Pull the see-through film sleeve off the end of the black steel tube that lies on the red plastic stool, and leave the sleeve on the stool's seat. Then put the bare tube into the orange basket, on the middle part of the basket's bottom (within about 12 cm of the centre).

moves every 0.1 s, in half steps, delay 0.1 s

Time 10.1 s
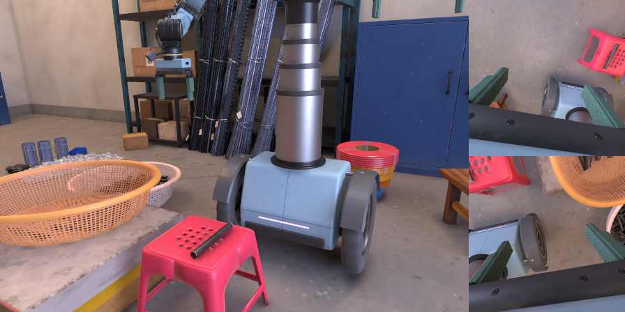C516 R449536541500600499413500548110e455463614 L575486404500600500412500548110e634439450

hold
R500502500 L500502500
R500510500e500510500 L500510500e500510500
R500522500e500522500 L500522500e500522500
R500532500e500534500 L500532500e500534500
R500540500e500540500 L500540500e500540500
R500548500e502544499 L500548500e500544500
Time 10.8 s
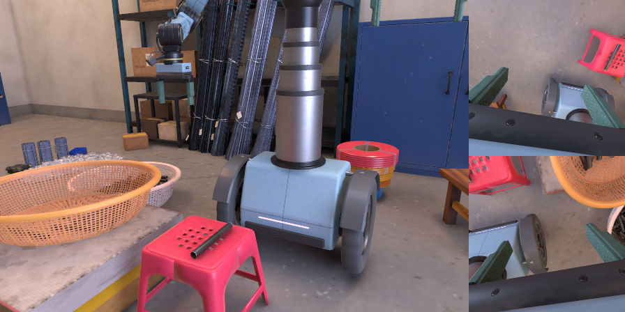C516 R449542541500600499413500548110e455470614 L575492404500600500412500548110e634445450

R500552500e503546498 L500552500e499546503
R500546500e502542499 L500548500e500544500
R502540499e500540500 L500542500e500540500
R500540500e500540500 L500538500e500538500
R500538500e500540500 L500538500e500540500
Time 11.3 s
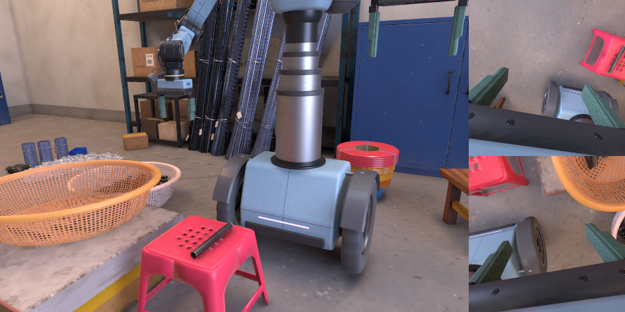C516 R449555541500600499413500548110e455481613 L575505404500600500412500548110e634457450

R500540500e500540500 L500540500e500540500
R500538500e500540500 L500540500e500540500
R500540500e500540500 L500540500e500540500
R500540500e500540500 L500538500e500540500
R500538500e498540501 L500538500e500540500
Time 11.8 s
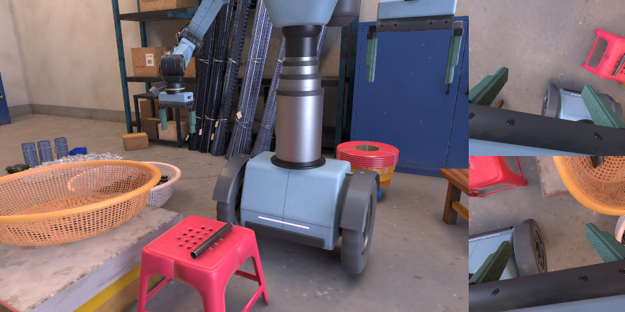C516 R449566541500600499413500548110e455492614 L575515404500600500412500548110e634468450

R500540500e498542501 L500540500e500542500
R500544500e500542500 L500544500e500542500
R500546500e502542499 L500544500e500542500
R499540498e500540500 L500540500e500540500
R500536500e498540501 L500538500e500540500
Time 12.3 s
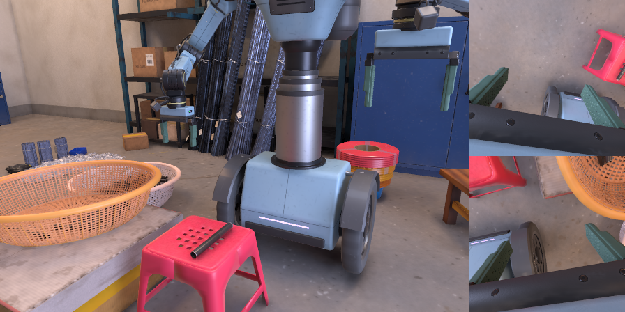C516 R449577541500600499413500548110e455504613 L575527404500600500412500548110e634479450

R500540500e498542501 L500540500e500542500
R500544500e500544500 L500544500e500544500
R500542500e500542500 L500542500e500542500
R500538500e498540501 L500538500e500540500
R500528500e497536502 L500528500e502536499
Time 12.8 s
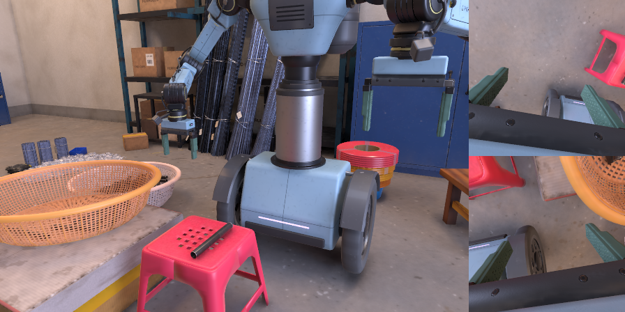C516 R449588541500600499413500548110e455515614 L575538404500600500412500548110e634490450

R500516500e497524502 L500518500e502524499
R500508500
hold
hold
hold
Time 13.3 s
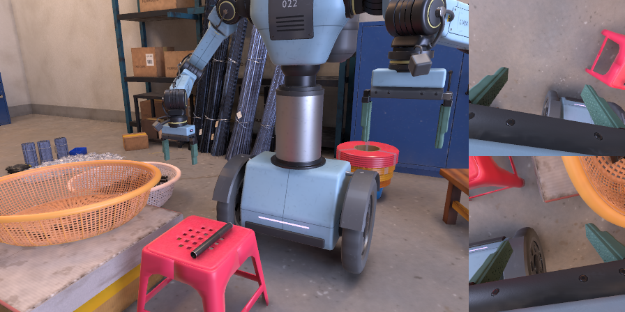C516 R449591541500600499413500548110e454518614 L575541404500600500412500548110e634493450

hold
L483514515497500502497
L464528530495500503492
L446544546491500505500
L431554556488502507495
